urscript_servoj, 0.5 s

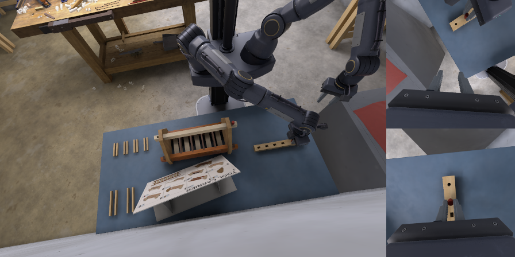R joints -24 97 39 35 -56 67 -37, 537 220 53, 0 14 -99, 100 0 0, 13. L joints 41 27 28 105 -41 52 -25, 421 359 192, 0 0 -100, -58 -82 0, 37. Torso joints 590. Base. Camera 794 -241 947, -43 -3 -90, 15 98 -10
servoj([-0.4223, 1.6991, 0.6810, 0.6059, -0.9853, 1.1618, -0.6386]) # right
rq_move(224) # right
servoj([0.7196, 0.4746, 0.4852, 1.8378, -0.7231, 0.9053, -0.4388]) # left
rq_move(168) # left
set_torso([0.590])
set_base([0.000, 0.000, 0.0000])

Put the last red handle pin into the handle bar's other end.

servoj([-0.3471, 1.5274, 0.6734, 0.8171, -0.9688, 1.1730, -0.5907]) # right
rq_move(255) # right
servoj([0.7186, 0.4744, 0.4852, 1.8383, -0.7235, 0.9054, -0.4374]) # left
set_base([0.000, 0.000, 0.0001])
